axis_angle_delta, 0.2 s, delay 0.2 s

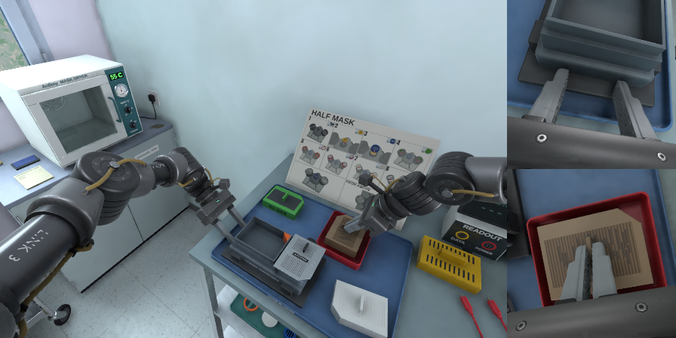R 608 -229 930, 25 43 -87, 86 -51 0, 5. L 600 88 889, -39 -67 -64, -86 51 0, 49. Base. Camera 134 6 1479, 79 6 -61, 7 -100 0

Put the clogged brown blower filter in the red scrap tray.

right position: 0.1 0.1 -1.7; rotation: 0.35 0.31 -0.89 0.1; gripper: 2.5
left position: 0.0 0.0 -0.8; rotation: 0.82 -0.58 -0.02 0.7
